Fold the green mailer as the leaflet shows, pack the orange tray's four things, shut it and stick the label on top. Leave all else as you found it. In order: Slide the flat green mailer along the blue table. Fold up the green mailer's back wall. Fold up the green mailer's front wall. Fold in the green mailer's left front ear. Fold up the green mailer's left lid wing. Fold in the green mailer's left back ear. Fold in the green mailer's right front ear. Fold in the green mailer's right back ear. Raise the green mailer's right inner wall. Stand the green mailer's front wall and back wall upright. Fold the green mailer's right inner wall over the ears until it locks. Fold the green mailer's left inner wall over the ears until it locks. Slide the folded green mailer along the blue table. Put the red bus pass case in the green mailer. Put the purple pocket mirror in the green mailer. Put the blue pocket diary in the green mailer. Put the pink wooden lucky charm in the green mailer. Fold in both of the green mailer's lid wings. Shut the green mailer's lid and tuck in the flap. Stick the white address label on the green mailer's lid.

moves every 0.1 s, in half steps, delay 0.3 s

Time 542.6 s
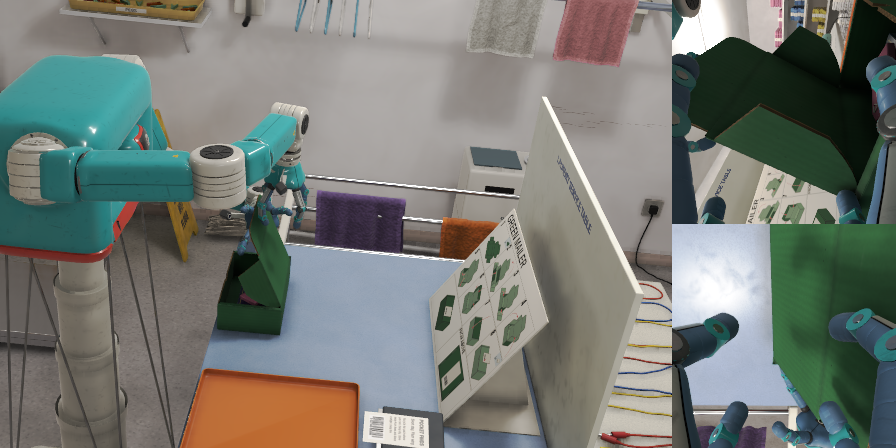C529 R489708644500600500432500573078t500454623i545500623m500545623r454500623e464655576 L481735671515482403428565477126t500571624i573500623m500427623r434500625e406738748

R467512499e499502488 Lr479500490
R469514500m500501500e499504488 Lt500503498r477500489
R468516502 Lr476500488
R468518502i502500501m500502500 Lt500503498r475500487
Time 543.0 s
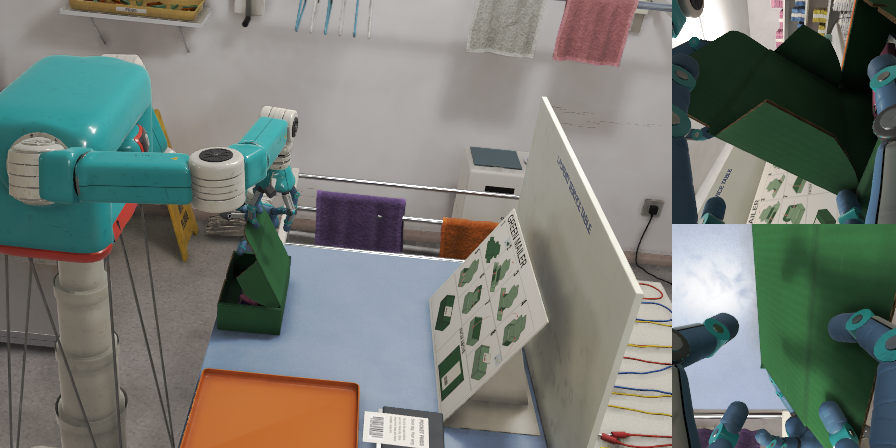C529 R483710644500600500433500574077t500454623i544500623m500545623r454500623e464655574 L481735671514481403428565477126t500573624i573500623m500427623r434500625e406738747

R472518502 L498514499r475500487
R481514502m500502500 Lr474500486
R488508501i502500500 Lr473500485
Lr472500484
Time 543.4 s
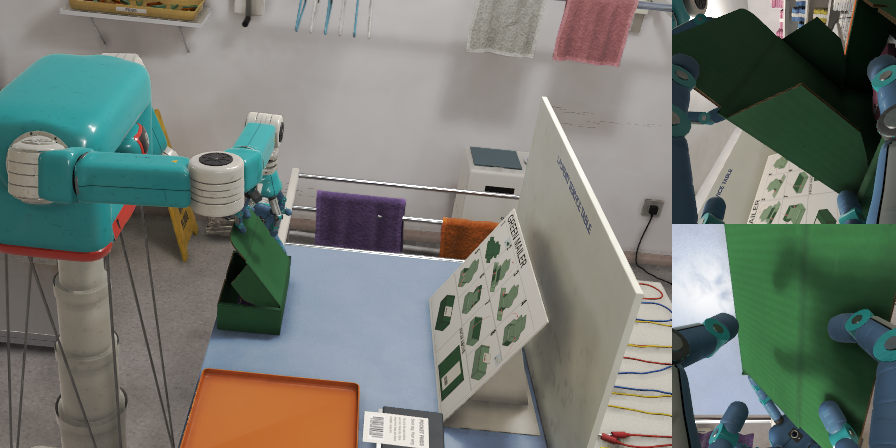C529 R477714644500600500433500574077t500454623i545500623m500545623r454500623e464657573 L481735671514481403428565477126t500572623i573500623m500427623r433500625e406737747

R498500499m500501500 Lt500504498r471500484
Ri502500500m500501500 Lr471500483
Rm500501500 Lr470500482
Rm500501500 Lr470500482
